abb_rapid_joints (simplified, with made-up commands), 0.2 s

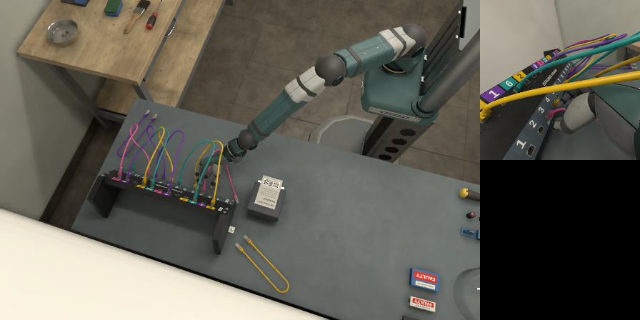R joints -46 73 56 -12 67, 622 629 915, 3 82 -58, 100 -2 1, 13, tips 15 27 124, 16 66 124, 6 44 76. Torso joints 672. Base. Camera 323 936 2090, 16 -34 -93, -95 -30 -5
MoveAbsJ [-45.7,73.2,56.1,-12.2,66.5], v10, fine, tool0;
g_MoveTo 13.5;
Set_thumb [15.1,26.5,124.3];
Set_index [15.6,66.3,123.9];
Set_middle [6.4,43.7,75.8];
Set_torso [671.9];
Set_base [0.0,0.0,0.0];

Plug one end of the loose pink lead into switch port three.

MoveAbsJ [-45.7,69.6,59.5,-12.3,66.6], v150, fine, tool0;
g_MoveTo 17.2;
Set_thumb [15.4,25.9,124.4];
Set_index [13.7,73.7,124.9];
Set_middle [6.3,44.3,77.5];
Set_base [0.1,0.0,0.0];
